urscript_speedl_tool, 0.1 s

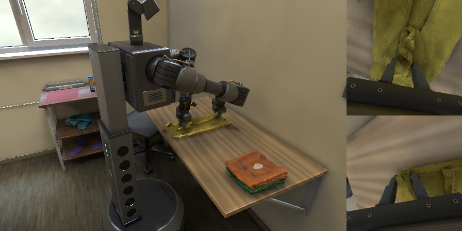R 303 691 1379, 5 85 52, 40 46 -79, 34. L 47 684 1197, -8 98 19, 44 20 -87, 34. Base. Camera 723, -1 45 89, 100 1 0

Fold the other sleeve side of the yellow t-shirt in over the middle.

speedl(in_tool([0.007, 0.008, -0.031, -0.12, 0.00, -0.04]), a=5) # right
rq_move(177) # right
speedl(in_tool([0.001, 0.043, -0.016, -0.31, -0.02, 0.00]), a=5) # left
rq_move(175) # left
set_base([0.000, 0.000, 0.00])
